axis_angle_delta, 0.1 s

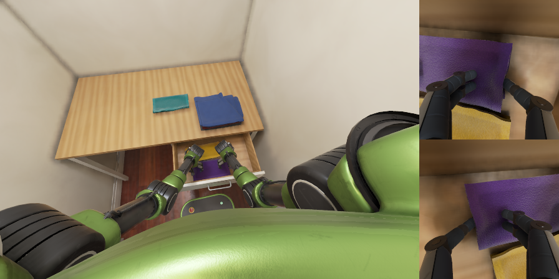R 365 -180 679, -16 22 -96, 8 98 20, 44, tips 0 -31 145, 12 30 147, -12 30 146. L 374 21 679, -18 -20 -96, 1 98 -20, 44, tips 0 31 145, 12 -30 147, -12 -30 147. Base. Head -12 64. Camera 94 -14 1712, 43 -9 -90, -21 -98 0

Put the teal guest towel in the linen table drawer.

right position: 0.0 -0.5 0.0; gripper: 4.5; thumb: 0.0 -0.1 0.0; index: 0.0 0.1 0.0; middle: 0.0 0.0 0.0
left position: 0.0 0.5 0.0; gripper: 4.4; thumb: 0.0 0.0 0.0; index: 0.0 -0.1 0.0; middle: 0.0 -0.1 0.0
base: 0.0 0.0 0.0
